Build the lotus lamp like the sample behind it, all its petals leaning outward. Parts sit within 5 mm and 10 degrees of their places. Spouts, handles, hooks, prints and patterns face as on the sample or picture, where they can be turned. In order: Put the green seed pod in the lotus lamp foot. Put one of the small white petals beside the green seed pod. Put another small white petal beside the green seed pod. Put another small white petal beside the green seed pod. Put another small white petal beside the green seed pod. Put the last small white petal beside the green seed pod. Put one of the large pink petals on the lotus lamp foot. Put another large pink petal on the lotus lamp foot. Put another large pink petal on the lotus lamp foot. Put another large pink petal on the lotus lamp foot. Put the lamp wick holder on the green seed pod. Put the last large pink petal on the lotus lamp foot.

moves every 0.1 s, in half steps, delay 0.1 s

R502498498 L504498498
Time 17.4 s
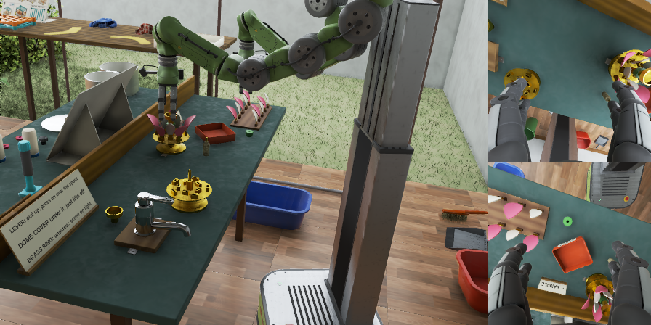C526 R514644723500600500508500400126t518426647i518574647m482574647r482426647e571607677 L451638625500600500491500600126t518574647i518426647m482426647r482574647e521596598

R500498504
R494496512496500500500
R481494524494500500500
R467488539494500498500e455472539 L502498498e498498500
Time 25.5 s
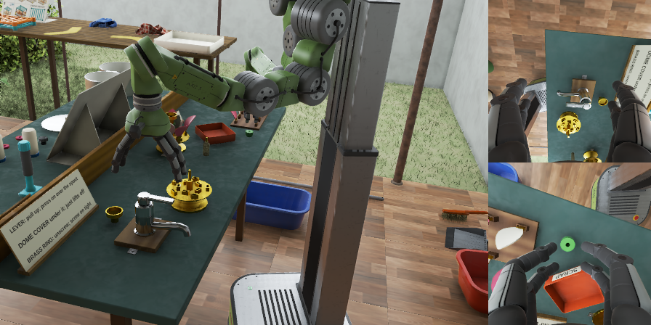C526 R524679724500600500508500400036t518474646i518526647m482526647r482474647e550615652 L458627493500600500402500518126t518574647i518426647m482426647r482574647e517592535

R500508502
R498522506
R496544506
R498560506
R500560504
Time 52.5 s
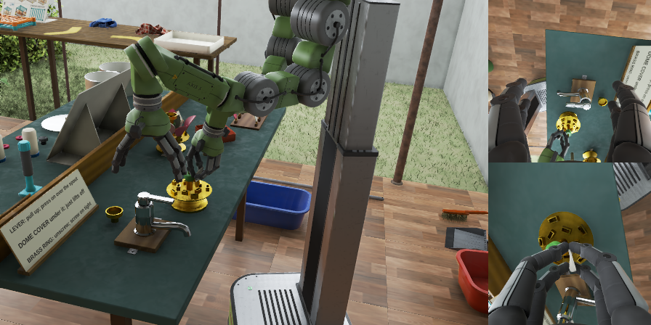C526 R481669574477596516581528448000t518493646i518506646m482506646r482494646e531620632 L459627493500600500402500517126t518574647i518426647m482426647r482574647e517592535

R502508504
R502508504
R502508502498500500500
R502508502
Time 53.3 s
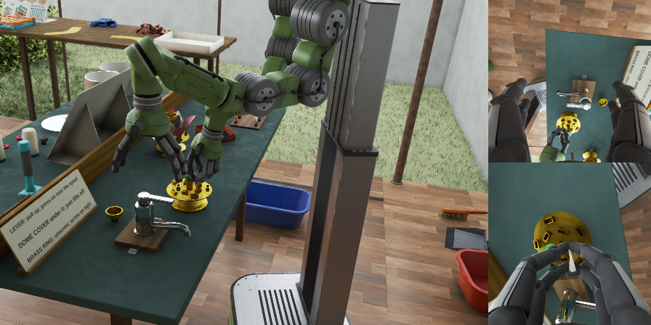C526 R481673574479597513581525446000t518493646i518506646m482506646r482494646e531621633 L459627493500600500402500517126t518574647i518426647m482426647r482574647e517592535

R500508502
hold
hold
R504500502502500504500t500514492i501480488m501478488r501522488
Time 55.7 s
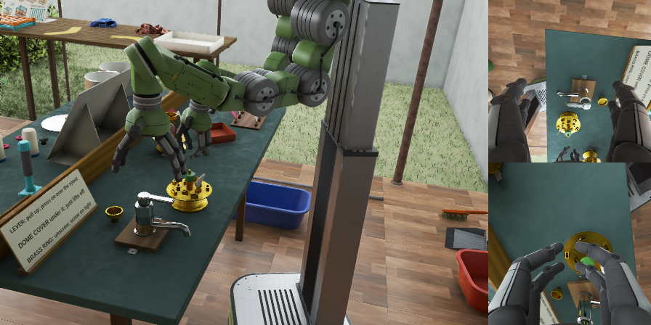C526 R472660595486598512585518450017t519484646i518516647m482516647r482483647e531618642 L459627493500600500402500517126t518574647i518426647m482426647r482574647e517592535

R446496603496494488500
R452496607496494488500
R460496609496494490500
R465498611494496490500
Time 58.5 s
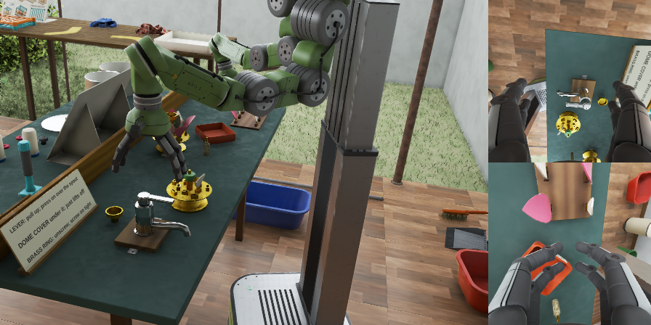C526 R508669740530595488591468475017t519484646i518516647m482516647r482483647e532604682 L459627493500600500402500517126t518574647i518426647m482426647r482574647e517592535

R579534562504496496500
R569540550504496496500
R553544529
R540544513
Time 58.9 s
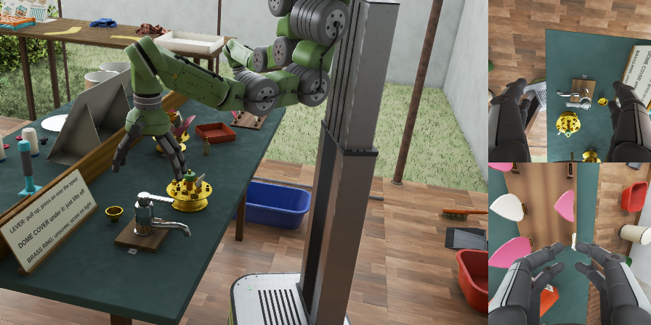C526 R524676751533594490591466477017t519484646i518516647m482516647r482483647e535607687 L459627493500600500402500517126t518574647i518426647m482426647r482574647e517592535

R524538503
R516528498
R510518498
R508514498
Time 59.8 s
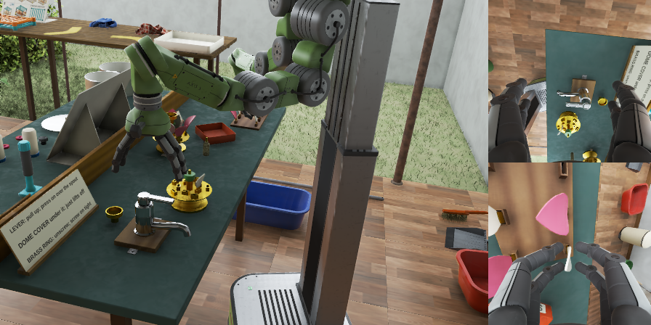C526 R529685751533594491591466477017t519484646i518516647m482516647r482483647e536611686 L459627493500600500402500517126t518574647i518426647m482426647r482574647e517592535

R504500498500498500500t500504500i500495500m500495500r500506500
R504500496i500495500m500495500
R504502496t500504501i500495500m500495500r500506500
Rt500504501i500495500m500495500r500506500
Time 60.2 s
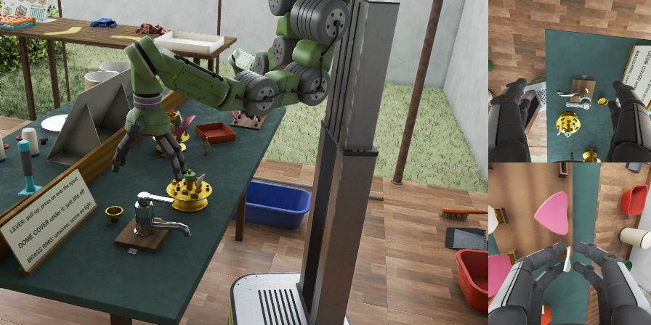C526 R530685751533594492591465478009t519487646i518512647m482512647r482488647e537611686 L459627493500600500402500517126t518574647i518426647m482426647r482574647e517592535

Rt500505500i500495500m500495500r500506500
R502496500t500506500i500495500m500494500r500505500
R502488500t500503499i500497498m500496498r500504498
R500474500t500509495i500486493m500486492r500515492
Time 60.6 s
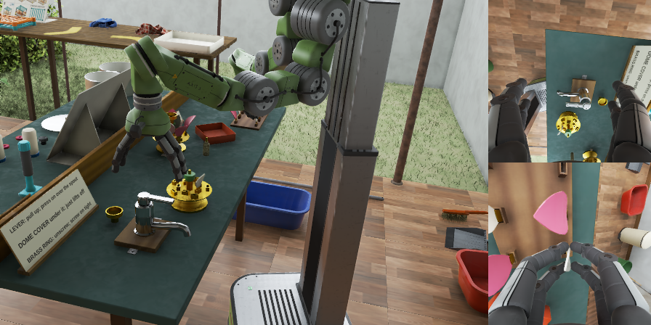C526 R530685751533594492591465478000t519492647i518508647m482508648r482492648e537611686 L459627493500600500402500517126t518574647i518426647m482426647r482574647e517592535

R494454498t500516491i500476486m500476486r500525485
R484438492t500519489i500472483m500472483r500529482
R465430477500498500500t500517490i500473484
R445432463500498500500
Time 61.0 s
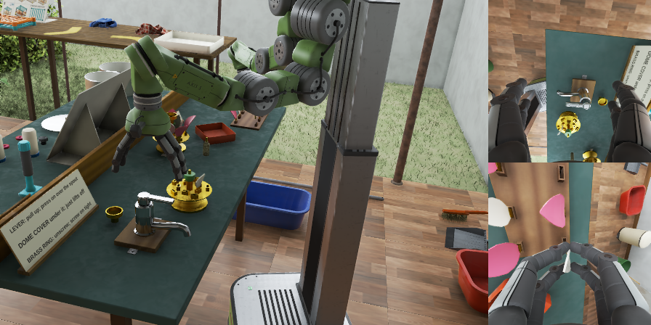C526 R527675750533594492591466478000t519494646i518506646m482507646r482494646e537608685 L459627493500600500402500517126t518574647i518426647m482426647r482574647e517592535

R425442450500496502500
R415452444498496502500
R409462438498496504500
R405470436498496504500i500477486
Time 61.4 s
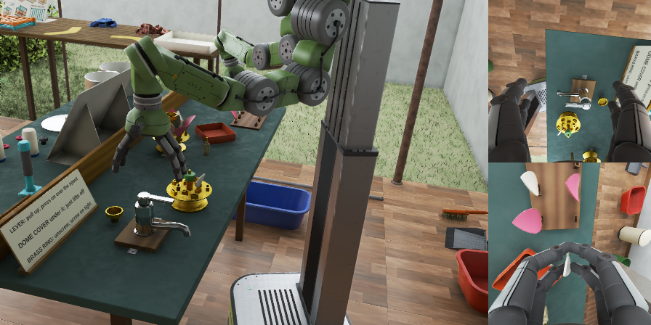C526 R511663740533594494592467480000t520496644i518504645m482507646r482493646e534603680 L459627493500600500402500517126t518574647i518426647m482426647r482574647e517592535

R405476434498496504500
R405478434498496504500
R408482430498494506500i500476485
R410482426498494508500
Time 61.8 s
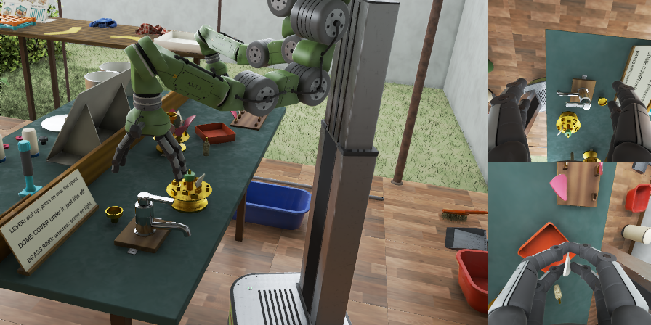C526 R491658727531595495594469484000t520496644i518504645m482507646r482493646e530600678 L459627493500600500402500517126t518574647i518426647m482426647r482574647e517592535

R414482422500496508500
R418484416500496508500
R424484412498494508500
R430484406498494508500
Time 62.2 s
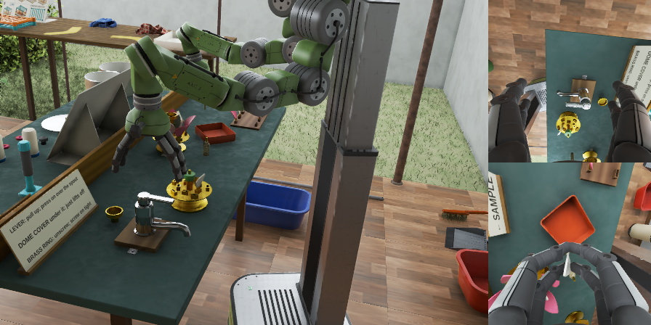C526 R473655711526596496596473487000t520496644i518504645m482507646r482493646e524599675 L459627493500600500402500517126t518574647i518426647m482426647r482574647e517592535

R440486401498494508500
R450488395498494508500
R462492389498496508500
R471492387498496506500
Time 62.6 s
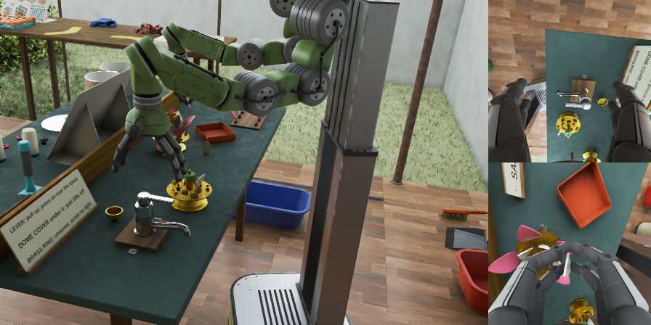C526 R460652690522598497597478492000t520496644i518504645m482507646r482493646e520599670 L459627493500600500402500517126t518574647i518426647m482426647r482574647e517592535

R481494386498494504500
R489496384498494504500
R495500384500496502500
R499500382500496502500
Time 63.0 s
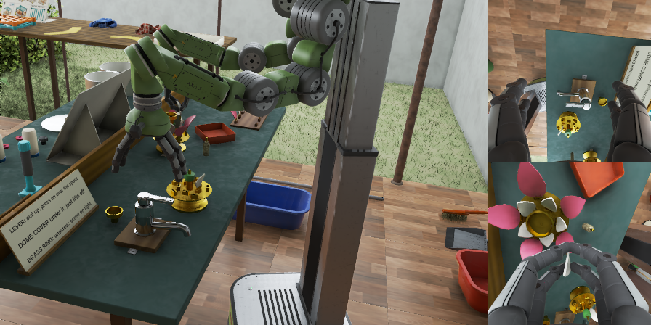C526 R455652667519598498598481496000t519496644i518504645m482507646r482493646e520601664 L459627493500600500402500517126t518574647i518426647m482426647r482574647e517592535

R501502382498496500500
R505502384498496500500
R507504384498496498500
R511506382500496498500
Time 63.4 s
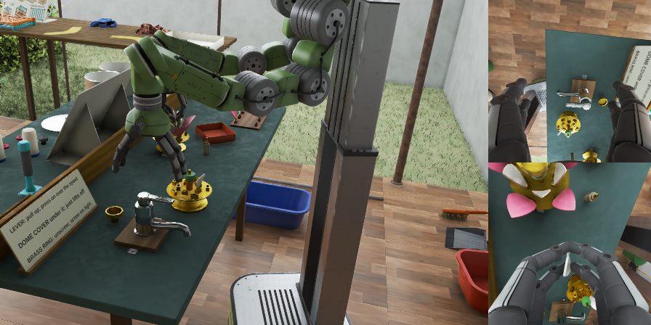C526 R455652642519598499598481498000t519496644i518504645m482507646r482493646e518603657 L459627493500600500402500517126t518574647i518426647m482426647r482574647e517592535

R513506384500496498500
R515506384498496498500
R517508384498496496500
R519510384498496496500
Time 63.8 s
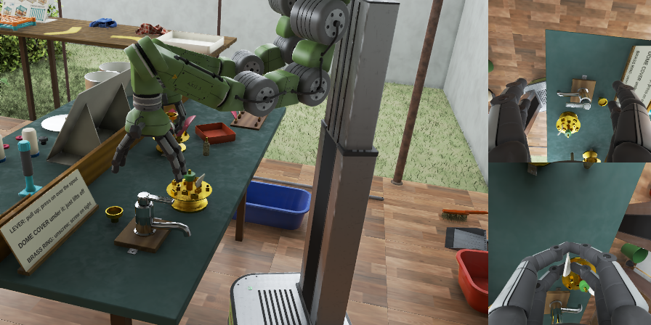C526 R457654618522598500598478501000t519496644i518504644m482507646r482493646e514605649 L459627493500600500402500517126t518574647i518426647m482426647r482574647e517592535

R519512386500496496500
R519516388500498496500
R518524392498498496500
R520530400498498496500
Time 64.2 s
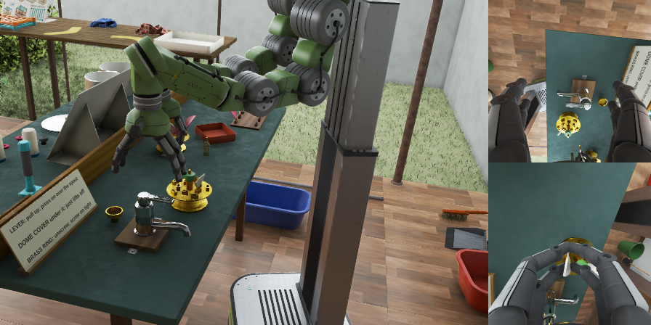C526 R460657594525597502597475503000t519496644i518504644m482507646r482493646e509607637 L459627493500600500402500517126t518574647i518426647m482426647r482574647e517592535

R518536424498498496500
R515540448498498498500
R511536474
R506528492
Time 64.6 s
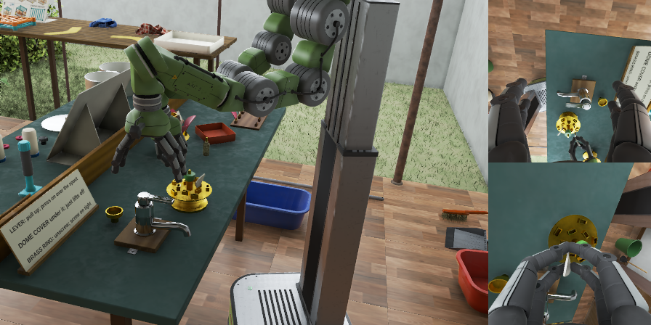C526 R463665579528596503596472505000t519496644i518504644m482507646r482493646e505609627 L459627493500600500402500517126t518574647i518426647m482426647r482574647e517592535

R504520502
R504514504
R502506502
hold
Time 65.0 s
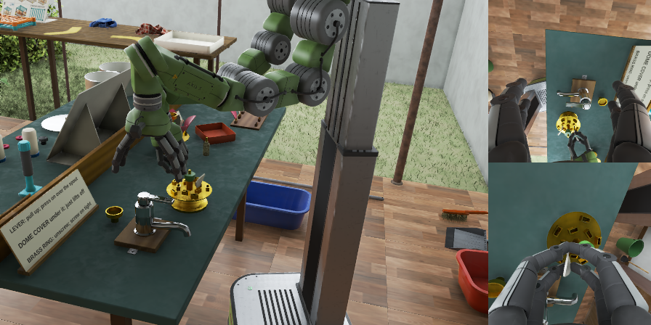C526 R464669578528596502596472505000t519496644i518503644m482507646r482493646e506611627 L459627493500600500402500517126t518574647i518426647m482426647r482574647e517592535

hold
hold
R502498504498502500500
R502500506494504500500
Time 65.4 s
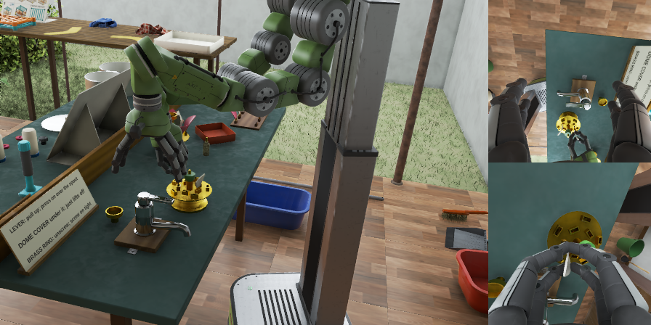C526 R464669578528596502596472505000t519496644i518503644m482507646r482493646e506611627 L459627493500600500402500517126t518574647i518426647m482426647r482574647e517592535

R504500506490508500500
R504502508488510500500
R502500508486510500500
R502502508488510500500
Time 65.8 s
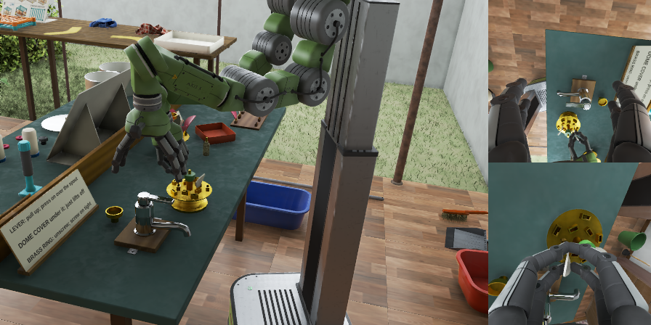C526 R464670579527596493596473502000t519496644i518503644m482507646r482493646e507613630 L459627493500600500402500517126t518574647i518426647m482426647r482574647e517592535

R504500504490508500500
R504500504
R502498504498502500500
hold
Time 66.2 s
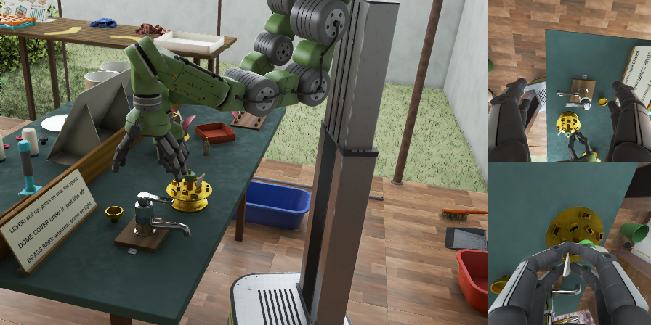C526 R464670579527595487596473499000t519496644i518503644m482507646r482493646e509616633 L459627493500600500402500517126t518574647i518426647m482426647r482574647e517592535

hold
R504502500
R504506498498500500500
R504508500
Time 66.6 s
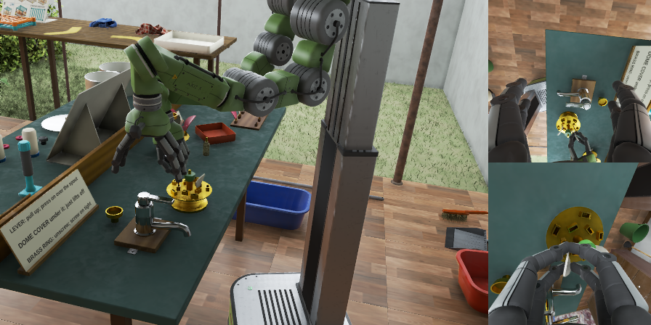C526 R464670579527595487596472499000t519496644i518503644m482507646r482493646e509616634 L459627493500600500402500517126t518574647i518426647m482426647r482574647e517592535

R502508502i500477486
R502508502
R502508502
R502510502
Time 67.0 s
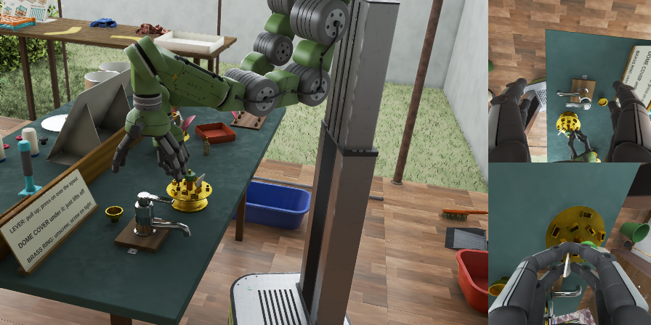C526 R464672579527595486596472499000t519496644i518503644m482507646r482493646e509617634 L459627493500600500402500517126t518574647i518426647m482426647r482574647e517592535

R502510500
R502508500
R502508502
R502506502
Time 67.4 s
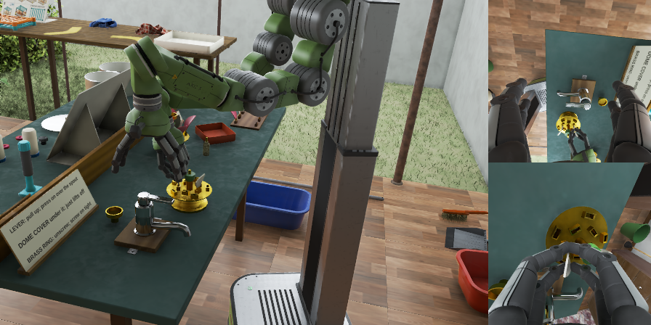C526 R464674579527595486596473499000t519496644i518503644m482507646r482493646e509617634 L459627493500600500402500517126t518574647i518426647m482426647r482574647e517592535

hold
hold
hold
R500504502500500496500t499514492i500479488m500476486r500525485
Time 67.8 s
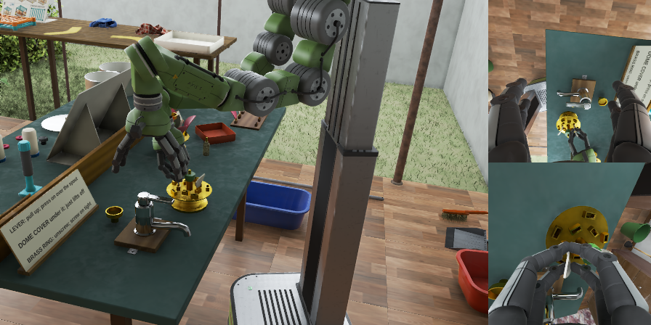C526 R464675578527595486596473499000t519495645i518504644m482507646r482494646e509617634 L459627493500600500402500517126t518574647i518426647m482426647r482574647e517592535

R498504504502500492500t499504497i500492495m500489493r500512493
R500504504t499492501i500507501m500504499r500496499
Rt499489502i500512502m500510501r500490501
Rt499489503i500513503m500510502r500489501
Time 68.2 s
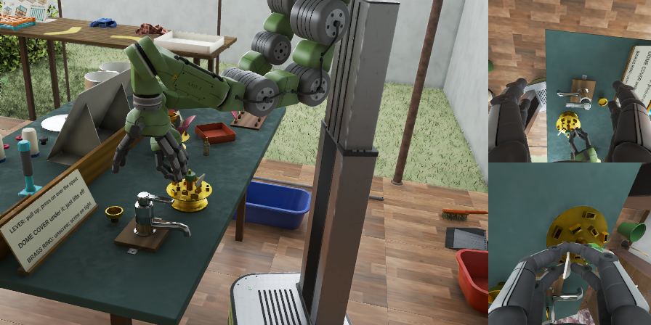C526 R464675579530594486595469499000t519492645i518506644m482509645r482491645e507616633 L459627493500600500402500517126t518574647i518426647m482426647r482574647e517592535

Rt500494501r500492501
Rt500498500m500503500r500497500
R498492502
R494482502m500499500r500501500
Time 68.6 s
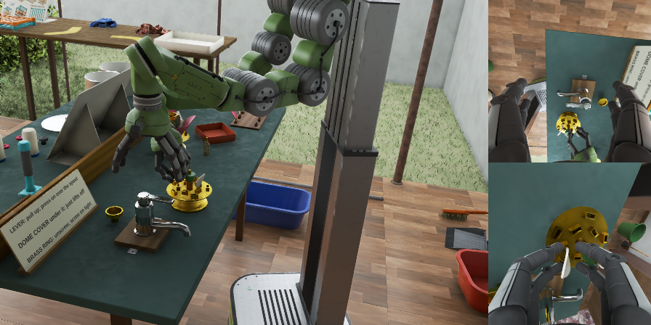C526 R464675579530594487595469499017t518483647i518516646m482517646r482483647e507616633 L459627493500600500402500517126t518574647i518426647m482426647r482574647e517592535

R488470502
R482462504
R482458520
R483460544500502500500
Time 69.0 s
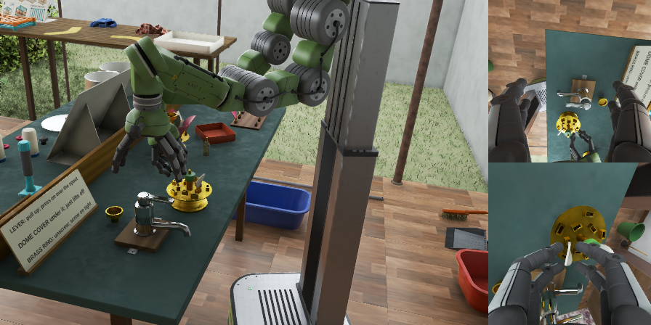C526 R461669579530594487595469499018t518483646i518517646m482516647r482483647e505614632 L459627493500600500402500517126t518574647i518426647m482426647r482574647e517592535

R488468574
R490474596500502500500
R493482612502502500500
R497486616502502500500
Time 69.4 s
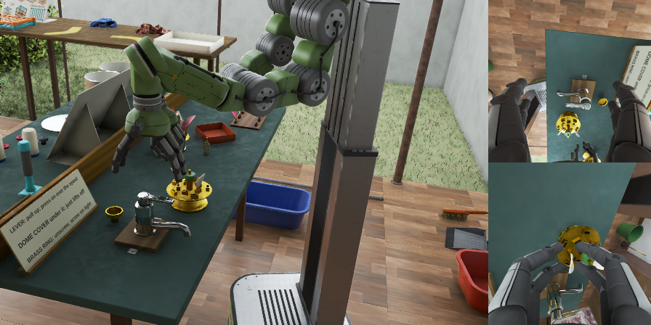C526 R458663594530594486595470497018t518483646i518517646m482516647r482483647e507614639 L459627493500600500402500517126t518574647i518426647m482426647r482574647e517592535

R499490618502502498500
R499492618502502498500
R501494618504502500500
R505496618504502500500
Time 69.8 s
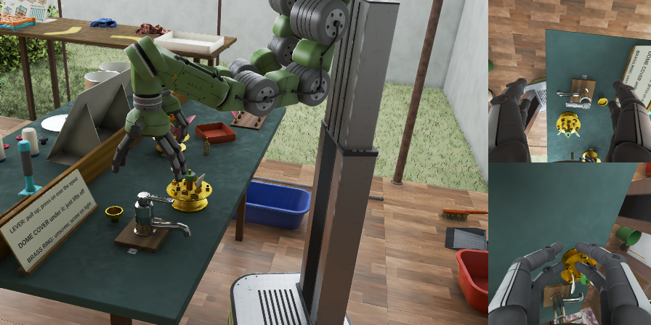C526 R458661618529595486595470495018t518483646i518517646m482516647r482483647e512613649 L459627493500600500402500517126t518574647i518426647m482426647r482574647e517592535

R507498620504502500500
R509498620502502498500
R511498618504504498500
R511498618
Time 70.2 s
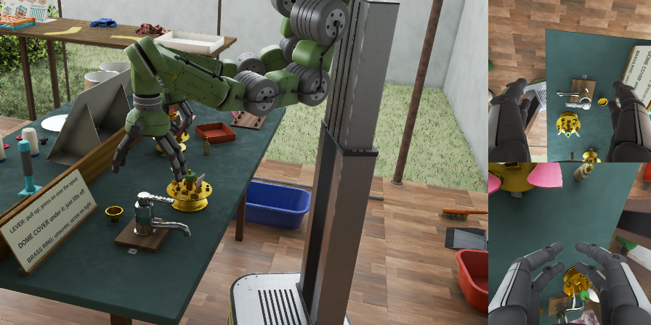C526 R460660642529595486595470493018t518483646i518517646m482516647r482483647e518609658 L459627493500600500402500517126t518574647i518426647m482426647r482574647e517592535

R513500618504502500500
R515500618504502500500
R519502618504502500500
R523502617504502500500
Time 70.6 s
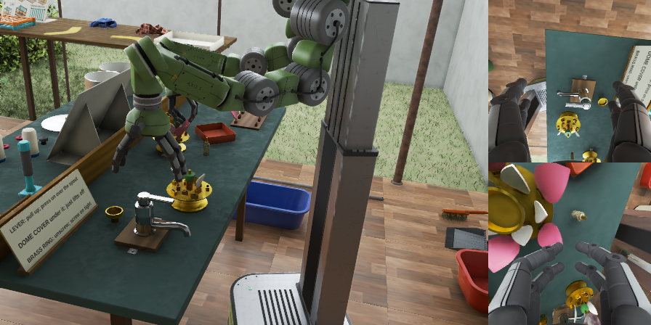C526 R463660665528595487595470490018t518483646i518517646m482516647r482483647e521606664 L459627493500600500402500517126t518574647i518426647m482426647r482574647e517592535

R525502617504502500500
R525504615504502498500
R527506615504502498500
R529506615504502498500
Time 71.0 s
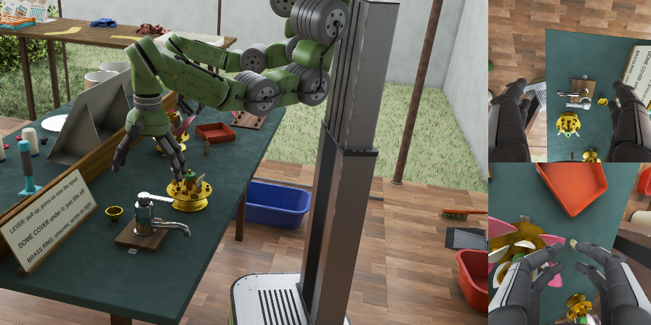C526 R468661689529595488595470488018t518483646i518517646m482516647r482483647e523604669 L459627493500600500402500517126t518574647i518426647m482426647r482574647e517592535

R533506613504504498500
R535508613
R538510611504502500500
R540510611504502498500
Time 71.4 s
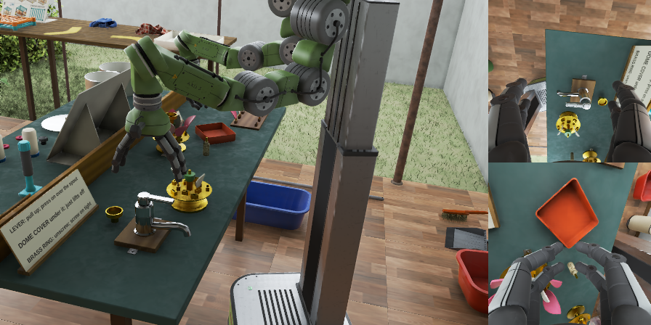C526 R475662711529595488594469485018t518483646i518517646m482516647r482483647e522602676 L459627493500600500402500517126t518574647i518426647m482426647r482574647e517592535

R542512609504502498500
R542512609504502498500
R546514607504502498500
R548516607506502498500
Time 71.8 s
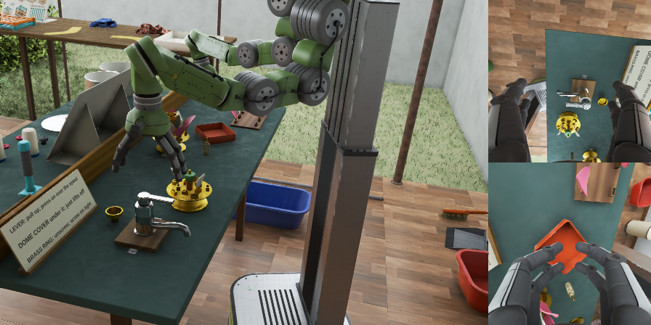C526 R484665733530595489593468483018t518483646i518517646m482516647r482483647e521602685 L459627493500600500402500517126t518574647i518426647m482426647r482574647e517592535

R548518605506502498500
R550518603504502498500
R552522601504502498500
R552526599504502498500
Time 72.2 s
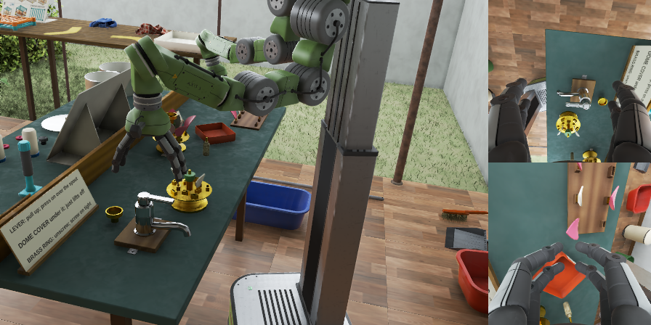C526 R494669754532594490592467480018t518483646i518517646m482516647r482483647e520602697 L459627493500600500402500517126t518574647i518426647m482426647r482574647e517592535

R550532589504502498500
R546536575504502498500
R541540551
R533542525504500500500
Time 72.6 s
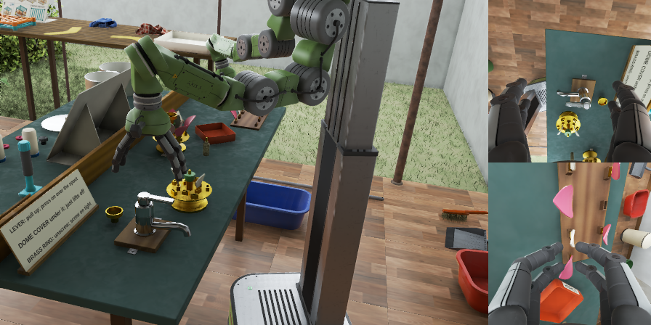C526 R505676771533594490591465478018t518483646i518517646m482516647r482483647e520601710 L459627493500600500402500517126t518574647i518426647m482426647r482574647e517592535

R526538507
R518530498
R512520498
R508516498
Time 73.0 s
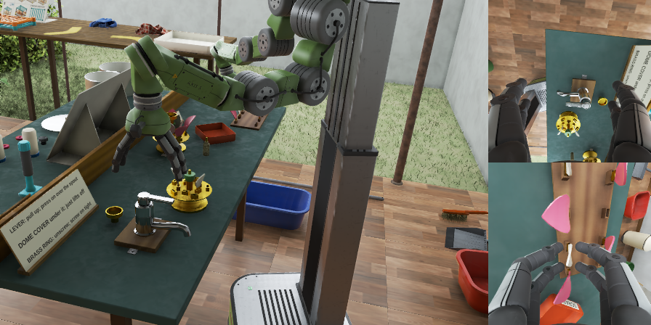C526 R509683773534594491591465478018t518483646i518517646m482516647r482483647e521604712 L459627493500600500402500517126t518574647i518426647m482426647r482574647e517592535

R506508498
hold
hold
hold
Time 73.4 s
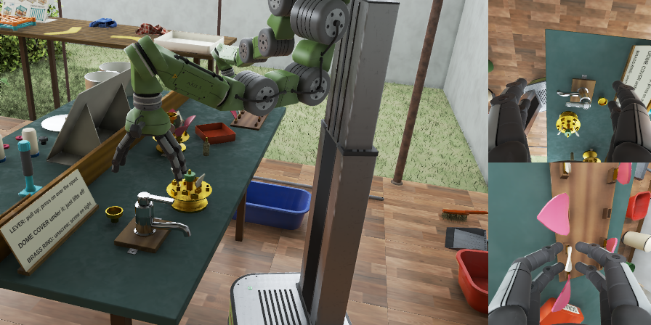C526 R510685773533594492591466478018t518483646i518517646m482516647r482483647e522605711 L459627493500600500402500517126t518574647i518426647m482426647r482574647e517592535

Re492468512
Re492468512
hold
R500500496
hold
R502498496
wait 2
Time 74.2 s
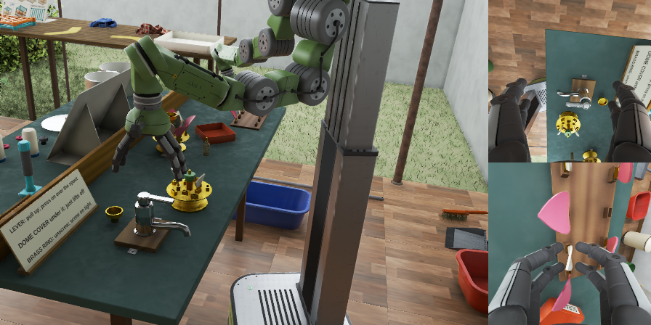C526 R510685773533594492591466478018t518483646i518517646m482516647r482483647e522605711 L459627493500600500402500517126t518574647i518426647m482426647r482574647e517592535

R506500498500502500500t500503500i500497500m500497500r500503500
R508500498t500505500i500495500m500495500r500505500
Rm500495500r500505500
Rt500505500i500495500m500495500r500505500
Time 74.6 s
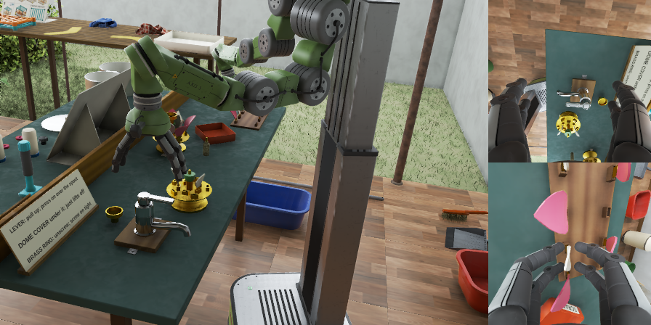C526 R511685772533594491591465477013t518486646i518515647m482514647r482486647e522606711 L459627493500600500402500517126t518574647i518426647m482426647r482574647e517592535

R502498498t500505500i500495500m500495500r500505500
R502496498t500505500i500495500m500495500r500505500
R500488498t500505500i500495500m500495500r500505500
R500474498t500501500i500499500m500499500r500501500
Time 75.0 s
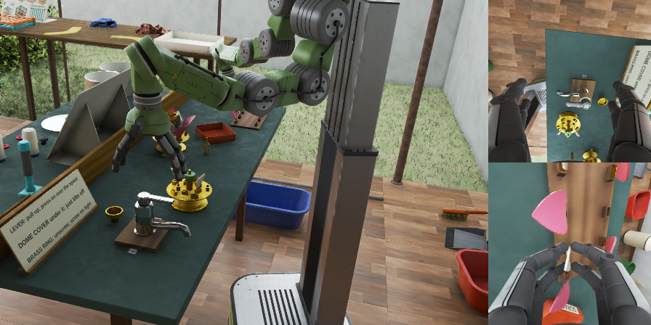C526 R511685772533594491591465477002t518492647i518509647m482509647r482491647e523606711 L459627493500600500402500517126t518574647i518426647m482426647r482574647e517592535

R496450496t500507496i500488494m500488494r500512494
R492432490500498500500t500514492i500478488m500478488r500522488
R481420474500494500500t500519488i500472482m500471482r500528482
R469422453500488502500t500518489i500473483m500472483r500527483
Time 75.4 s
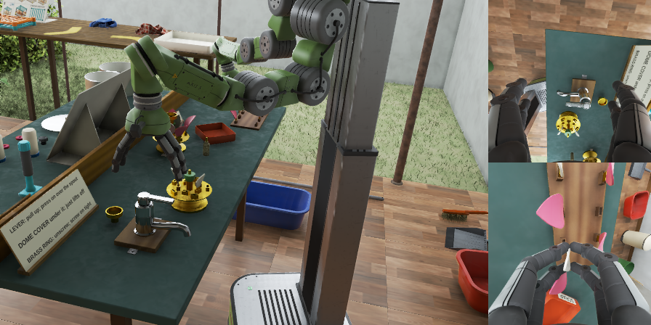C526 R510676772533594492591466477000t518494646i518507646m482507646r482493646e523604708 L459627493500600500402500517126t518574647i518426647m482426647r482574647e517592535

R456430433500482502500t500518490i500473484
R448442419500478502500r500527484
R442456409500476502500
R442466405498476502500
